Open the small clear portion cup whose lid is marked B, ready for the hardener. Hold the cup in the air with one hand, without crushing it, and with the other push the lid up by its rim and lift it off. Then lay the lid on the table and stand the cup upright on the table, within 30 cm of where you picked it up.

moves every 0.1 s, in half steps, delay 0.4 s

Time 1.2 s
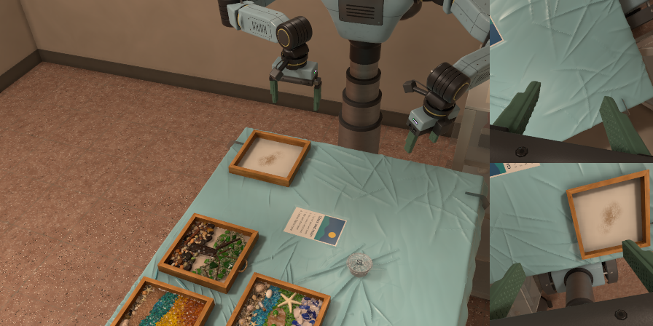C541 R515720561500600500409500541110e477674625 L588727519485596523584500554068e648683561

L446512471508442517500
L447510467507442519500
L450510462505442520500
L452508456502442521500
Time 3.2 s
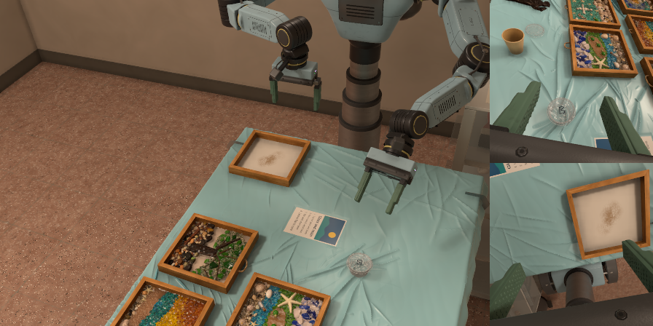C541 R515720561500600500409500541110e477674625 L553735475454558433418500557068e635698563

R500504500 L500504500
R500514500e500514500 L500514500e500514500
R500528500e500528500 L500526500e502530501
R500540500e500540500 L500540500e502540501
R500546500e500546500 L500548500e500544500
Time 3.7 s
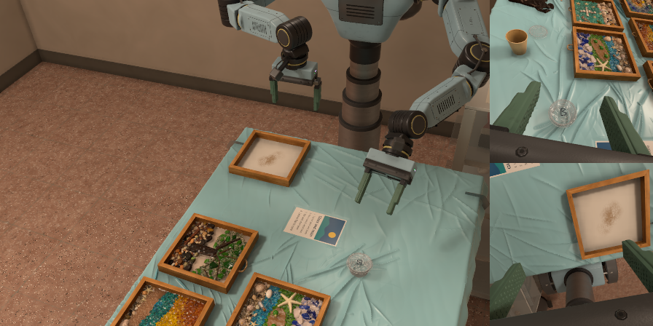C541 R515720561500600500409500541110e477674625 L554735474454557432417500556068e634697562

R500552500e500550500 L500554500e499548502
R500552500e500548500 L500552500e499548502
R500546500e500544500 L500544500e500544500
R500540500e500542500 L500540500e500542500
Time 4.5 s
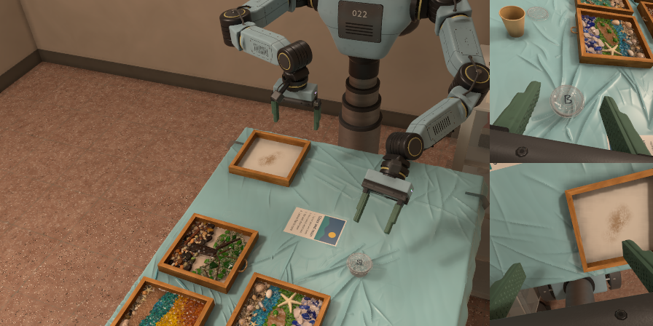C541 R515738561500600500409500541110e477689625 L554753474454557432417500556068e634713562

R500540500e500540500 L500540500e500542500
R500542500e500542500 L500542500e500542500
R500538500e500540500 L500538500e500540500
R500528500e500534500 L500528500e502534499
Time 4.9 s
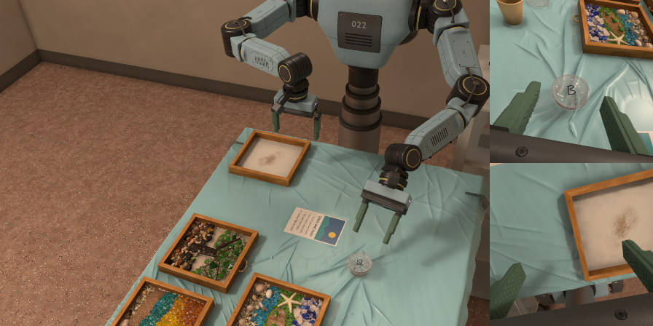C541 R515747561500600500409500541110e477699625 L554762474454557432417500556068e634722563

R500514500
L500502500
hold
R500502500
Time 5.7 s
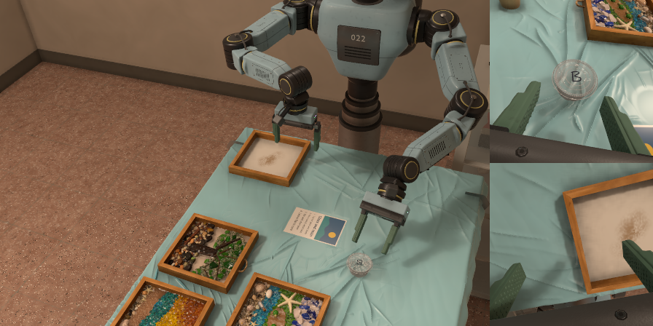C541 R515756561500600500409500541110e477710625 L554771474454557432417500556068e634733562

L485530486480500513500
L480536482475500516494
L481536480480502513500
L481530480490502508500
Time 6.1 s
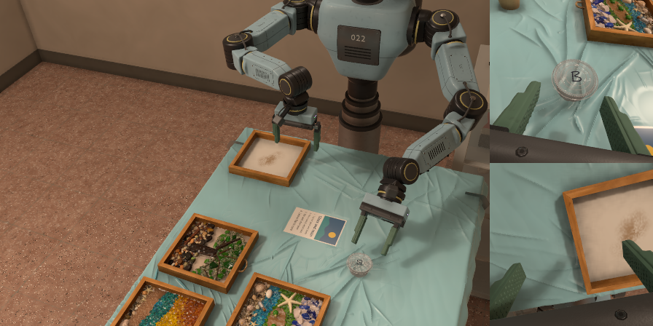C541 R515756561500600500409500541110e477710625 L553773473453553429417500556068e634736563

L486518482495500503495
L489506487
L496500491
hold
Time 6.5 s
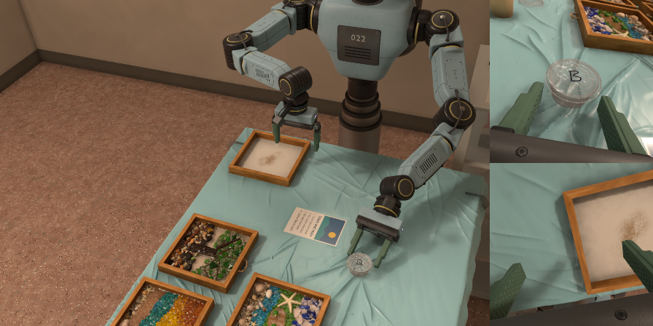C541 R515756561500600500409500541110e477710625 L549780469448538424417500556062e626743566

hold
L500500500500500500494
hold
L500502500500500500494
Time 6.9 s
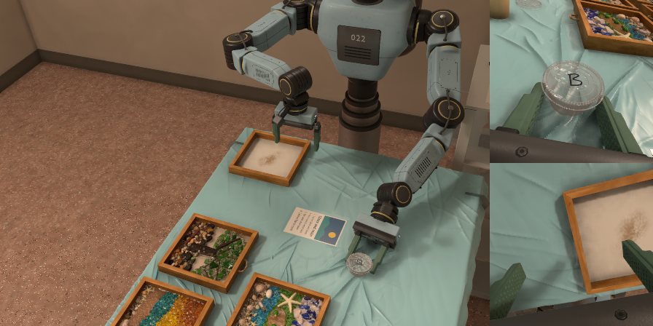C541 R515756561500600500409500541110e477710625 L547781467448538423417500556057e621742567

hold
L500502500500500500494
hold
hold
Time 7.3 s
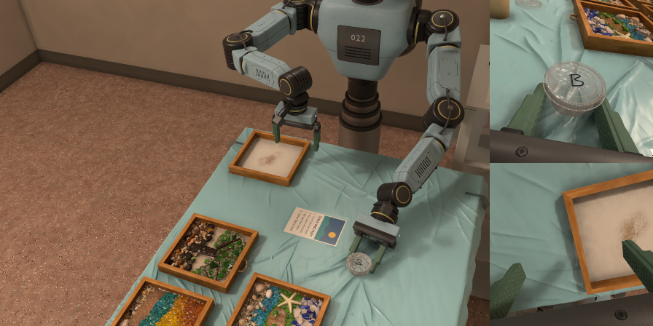C541 R515756561500600500409500541110e477710625 L547781467448537423417500556051e621742567

R500498500 L500500500500500500504
R500488500e500488500 L500490500e502488499
R500470500e500472500 L500472500e502470499
R500456500e500458500 L500452500e505456497
R500448500e500454500 L500446500e507454498
R500456500e500458500 L500454500e502458499
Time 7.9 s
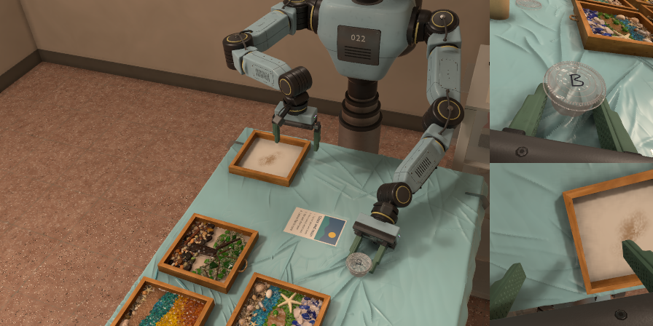C541 R515756561500600500409500541110e477710625 L547781467448537423417500556050e621743567

R500460500e500460500 L500460500e500460500
R500462500e500460500 L500462500e500460500
R500464500e500462500 L500464500e498462501
R500476500e500470500 L500474500e493466504
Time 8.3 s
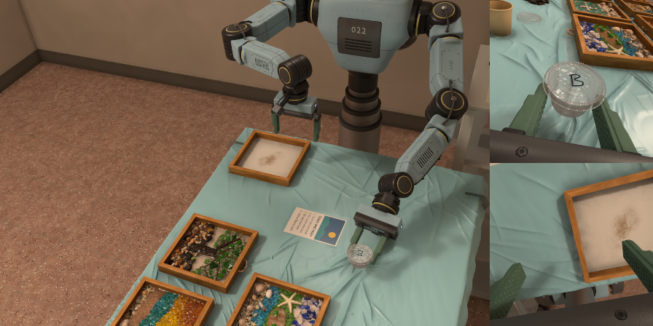C541 R515746561500600500409500541110e477702625 L547771467448537423417500556050e622735566

hold
R500500500
hold
hold
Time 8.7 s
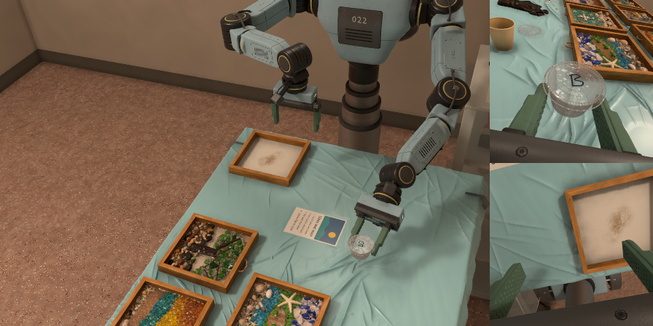C541 R515738561500600500409500541110e477691625 L547762467448537423417500556050e622724566

hold
R499502496505510497465 L501500513
R501508490510520494500 L500498529500504500500
R505514483515534490500 L497498551500522500500
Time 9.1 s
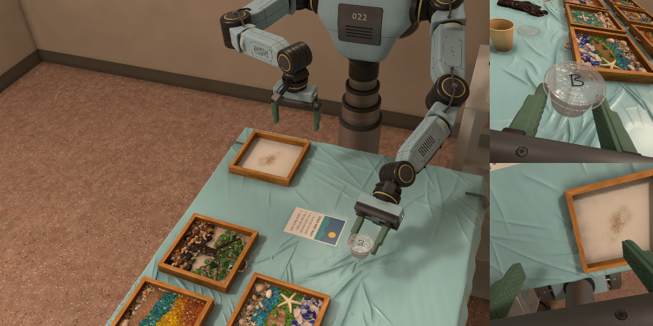C541 R515738561500600500409500541110e477691625 L547762467448537423417500556050e621724567

R504518476520546487500 L491498570500540500500
R507520475521548483500 L491504580502546501500
R509518475519546482500 L491504580502546501500
R509518475516546479500 L493504579502546501500
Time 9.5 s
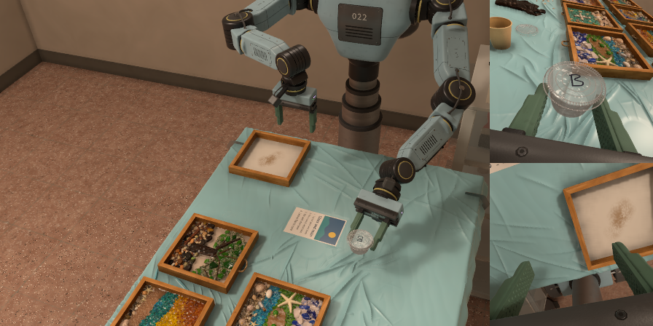C541 R516739559505600507416500554075e480692622 L547762473443537427421501561050e630726566

R511520474515548477500 L495504579502546499500
R512520472513550476500 L496504582502548499500e500428485
R515520469511552474500 L495502586502550499500e498446493
R519520470510552472500 L494502590502552501500e489458495
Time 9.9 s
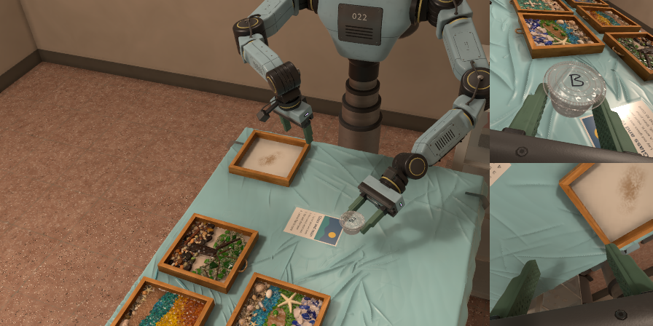C541 R517743555520597516437500578075e487695618 L545762488424537446442501582050e640718563

R519520470508552471500 L491500587502552501500e484468498
R521520468503552472500 L489502586500550500500e476482496
R523520469500552471500 L489502586500550500500e473484499
R524520471497552472500 L486500583500550500500e461490498
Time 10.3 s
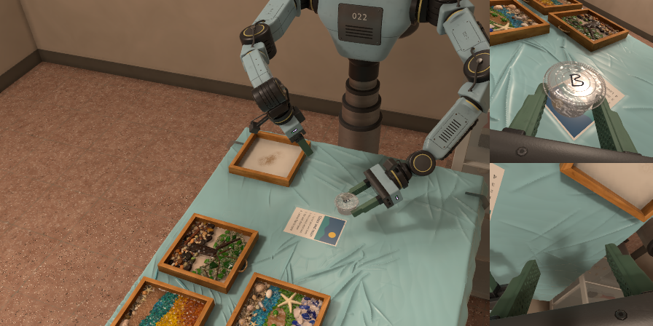C541 R520747548544589513471500596075e492699616 L544763505411537476474500597050e642703560

R523518475495550474500 L481502576501548498500e457502499
R519514482496538478500 L480504557501538498500e460508502
R513508489496526484500 L482502535500526500500e462508502
R508502494496514491500 L489502518500514500500
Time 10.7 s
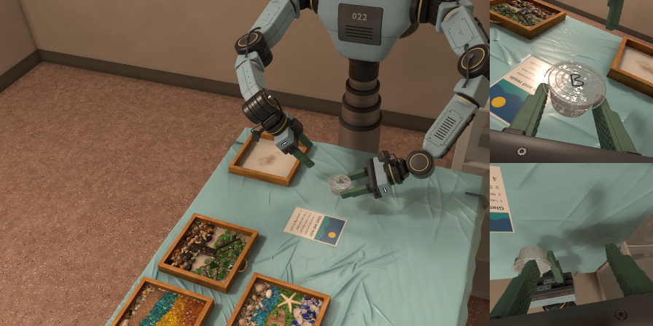C541 R525752542563577494510500600075e488708619 L542763524408537510511500599050e638698560

hold
L498498499
hold
R500502500
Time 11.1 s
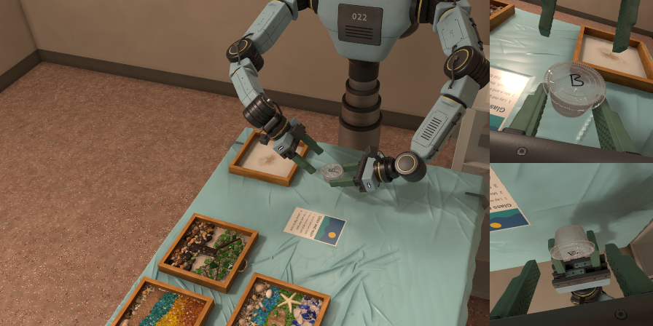C541 R528755538570567474535500593075e480718627 L538764535414538533536500593050e628699560

hold
hold
hold
R500502500
hold
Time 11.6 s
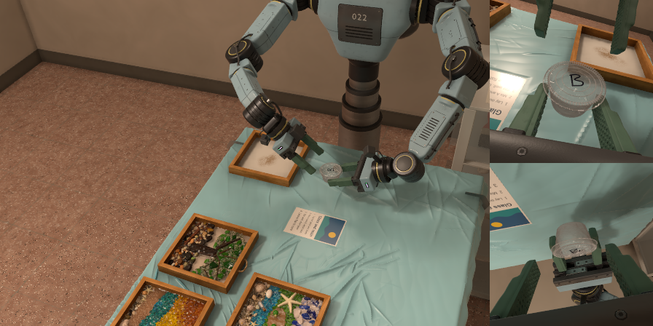C541 R528755538570567473536500593075e480718627 L537764535414538533536500593050e628699560

hold
R502500499
R516508496
R529514491
R541520488
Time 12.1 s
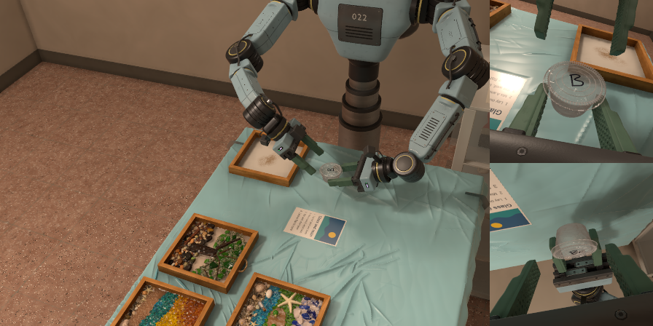C541 R529755538570567474535500594075e480718627 L537764535414538533536500593050e628699560

R541522486500502500495
R534518490
R521510493
hold
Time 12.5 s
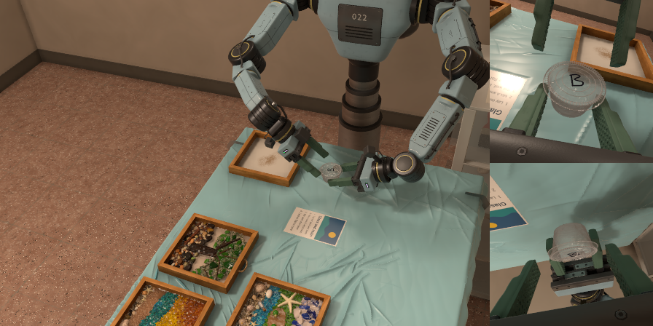C541 R534758537570567474535500594075e484719625 L537764535414538533536500593050e628699560

hold
R500500500
R500500500500500500493
hold
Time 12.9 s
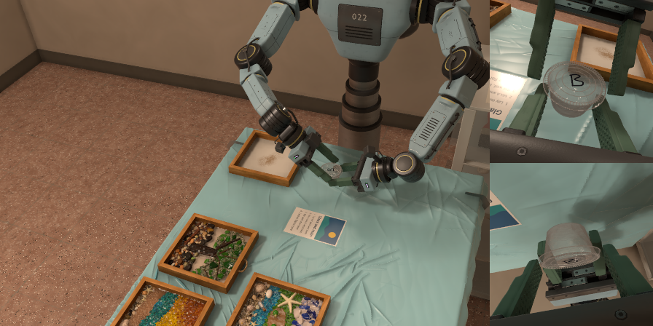C541 R539760535570567473536500593070e487720623 L537764535414538533536500593050e628699560

R500500500500500500493
hold
R500498500498500501500
R500496500491500504500
R500494500486500507500
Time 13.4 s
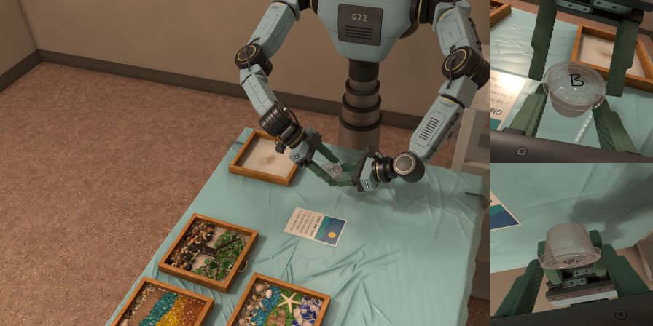C541 R539761535570567473536500593066e487720623 L537764535414538533536500593050e628699560

R500492500484498506500
R500490500484498506500 L500502500502500501504
R500490500484500504500
R500490500487500503500 L501504502
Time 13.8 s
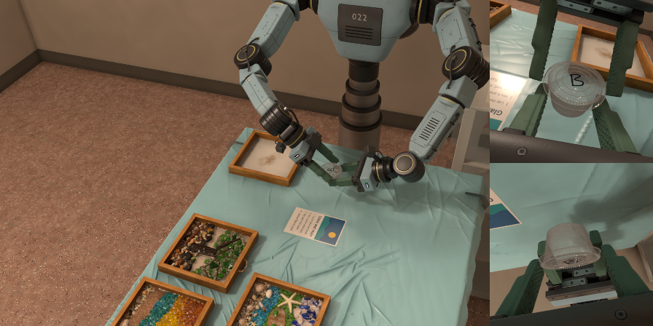C541 R539760535568567470536504593066e485721624 L537763535413538533536501593049e628699560

R502490501489500503500
R502490501489500503500 L501506502501502498504
R500490500491498502500
R498498501495498503500 L498500499501500498500
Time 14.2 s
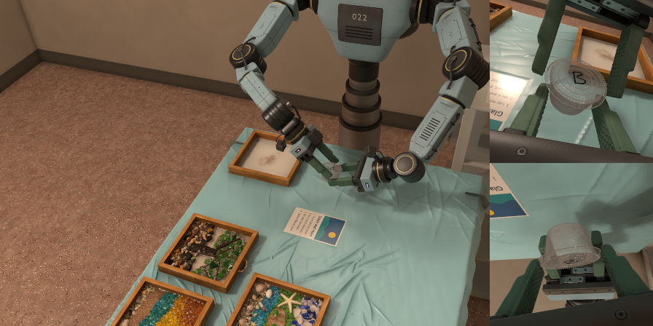C541 R539759535565566463536516592066e482721627 L537763535413537533536500593049e628699560

hold
R500502500
hold
hold
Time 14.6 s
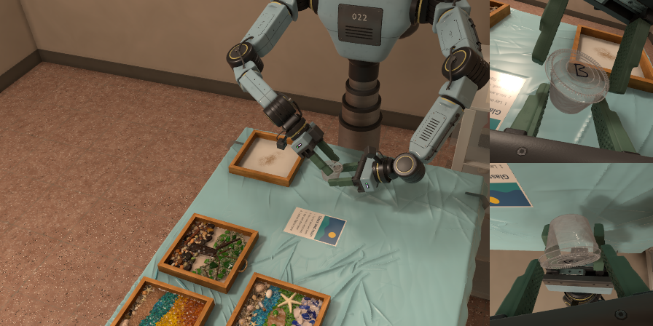C541 R539757535564565459535523591066e480721628 L537764535414537534536500593048e628699560

R500490500
R498478501502502501500
R482472504504506499500 L505500495500496500500
R465476505507510496500 L512498487499492502500
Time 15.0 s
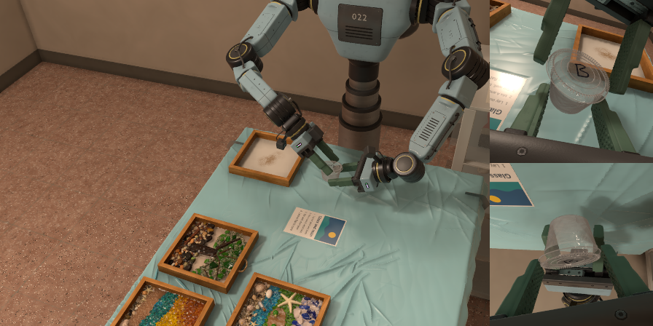C541 R539757535564565459534524591066e480721628 L537764535414538533536500593048e628699560

R451494499514516493500 L520494479499488502500
R448518494519520491500 L526494472500486500500
R461542491520524489500 L530496467500484500500
R475562491518524488500 L529504469500482500500
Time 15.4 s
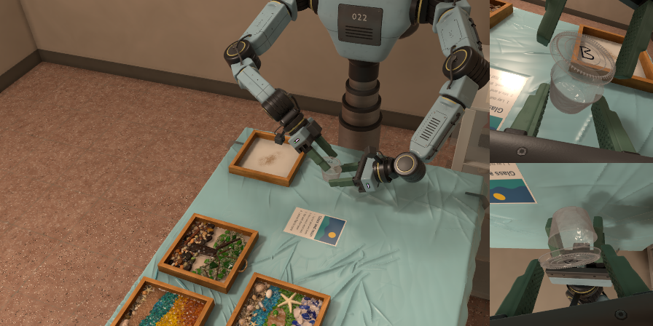C541 R535752536563565458539521590066e477719629 L539763533412537531533500594048e630699560

R488570492513518491500 L524518473500484500500
R495572495509512496500 L518532480500488500500
R500570494504506499500 L512540487500492500500
R502566494 L508544492
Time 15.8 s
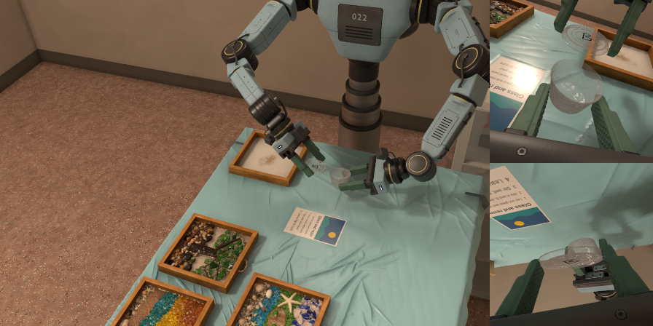C541 R527758534561567457552506585066e477719630 L544763528410537522523500597048e635698560

R503558497 L505544497
R502546499 L502542499
R502530499 L501536498
R500520500500500500516 L500530500
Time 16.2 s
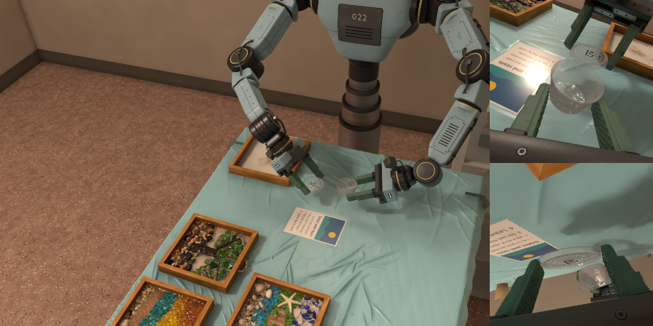C541 R526774533560567457559500581066e481726630 L548770524408537514515500599048e638702560

R500510500 L500520500
L501512498
L501506498
hold
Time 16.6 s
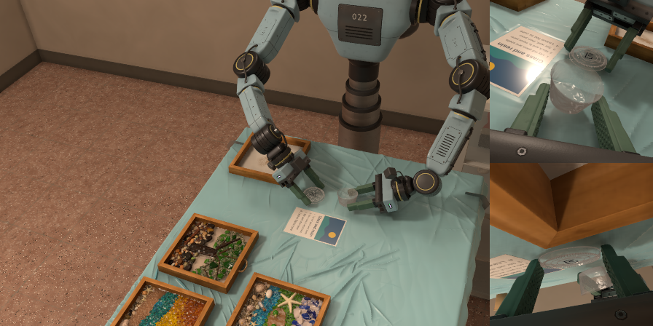C541 R527783533560567456559500581066e486731629 L548779523408537515516500599048e634710561

hold
hold
hold
hold
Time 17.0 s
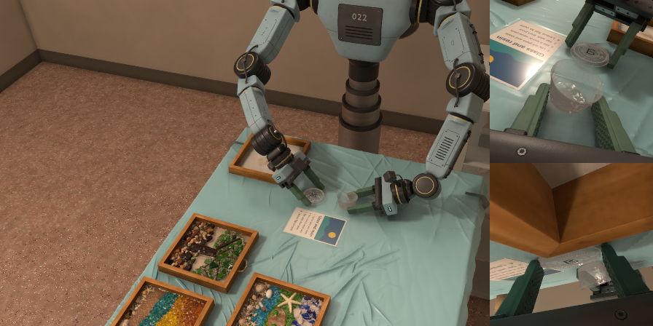C541 R527783533560567456559500581066e486731629 L548780523408537514516500599048e633712562

L500500500501500498527
hold
hold
hold
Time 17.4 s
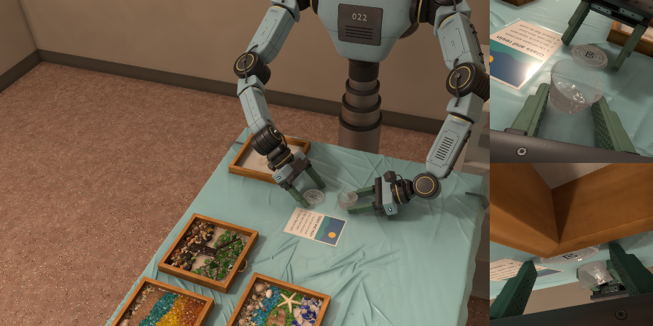C541 R527783533560567456559500581082e486731629 L548780523408537514516500599048e633712562

R500500500500500500515 L501498498500500500515
R498490501 L502488499
R495474505 L506472500
R487448511 L517450498
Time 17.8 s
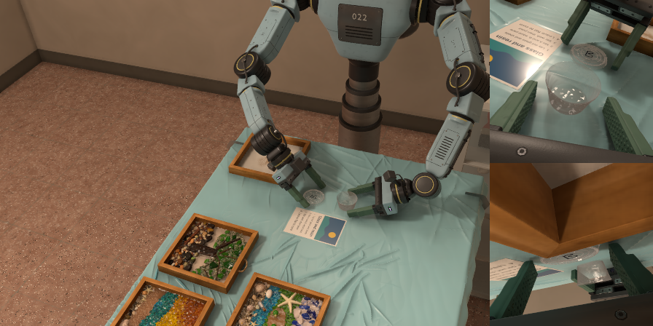C541 R527783533560567456559500581081e486731629 L548780523409538514515500599075e633712561

R479432517 L526432497
R474422520 L530422496
R474424520 L532424496
R477440517 L528440495
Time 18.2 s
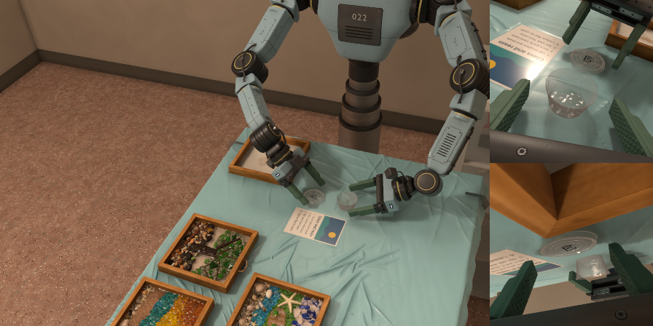C541 R526779534560567456559500581082e484730630 L549776523409538514515500599090e635709561

R484462512 L519462497
R492482506 L509482498
hold
R500500500
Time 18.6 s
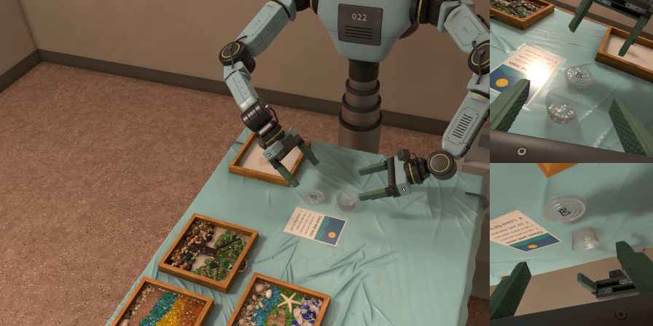C541 R520762538560567456559500581097e473722635 L557759522409538514515500599090e646693560

L500500500499500502500
hold
hold
hold
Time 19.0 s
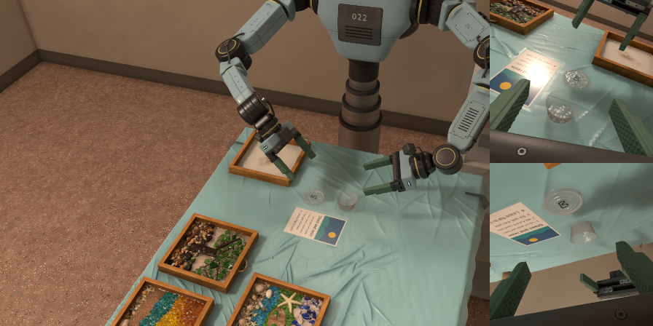C541 R519759539560567456559500581097e471721636 L558757522409538514515500599090e647691560

hold
hold
hold
hold
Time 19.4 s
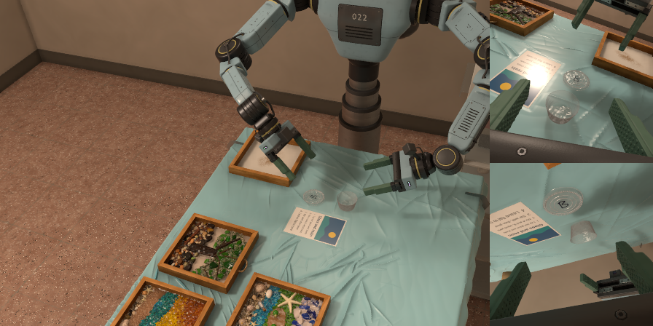C541 R519759539560567456559500581097e471721636 L558757522408537514515500599090e647692560

hold
hold
hold
hold
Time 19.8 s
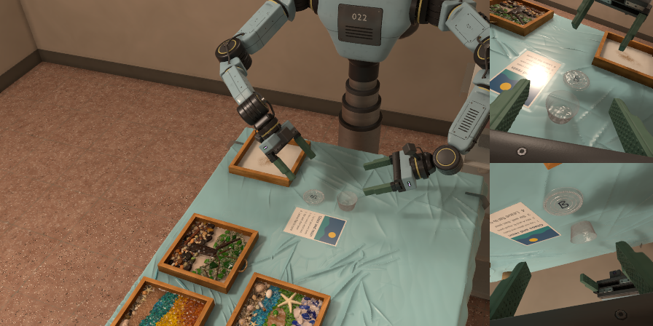C541 R519759539560567456559500581097e471721636 L558757522408537514515500599090e647692560

hold
hold
hold
hold
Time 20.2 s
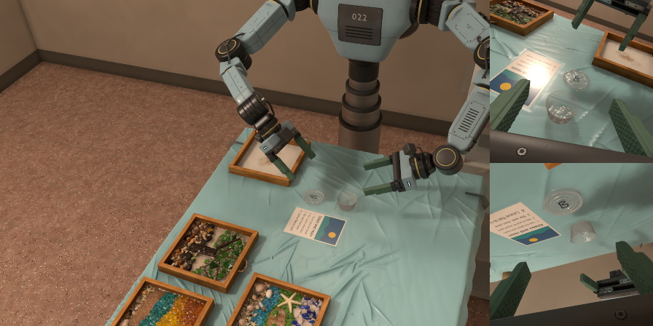C541 R519759539560567456559500581097e471721636 L558757522408537514515500599090e647692560

done
